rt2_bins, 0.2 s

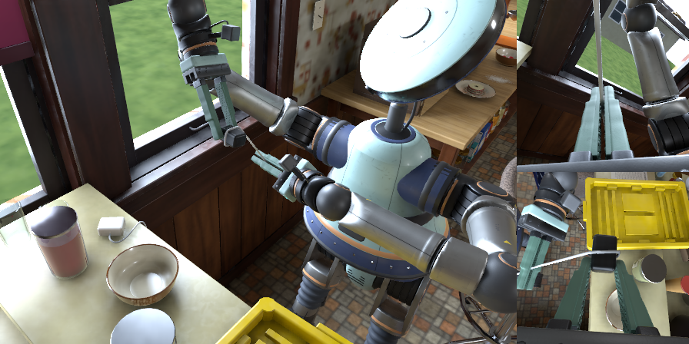R 401 -173 366, 20 59 -78, 98 -6 21, 29. L 285 -186 236, -21 -97 -16, -79 7 61, 3. Camera 877 298 792, -61 -50 -61, -65 76 3

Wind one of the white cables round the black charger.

0 128 128 128 128 128 128 255 128 128 128 128 128 128 235
